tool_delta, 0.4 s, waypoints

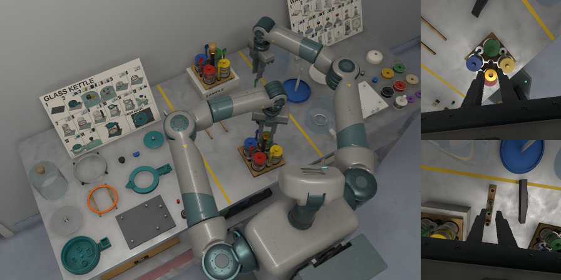R 200 1351 1148, -1 100 0, 48 0 -88, 24. L 213 1331 822, 0 100 0, 99 -1 -15, 31. Base. Camera 2291, 0 86 51, 100 0 0

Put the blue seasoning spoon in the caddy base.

R500500500500500500500 L500500511500500500491 B500500500
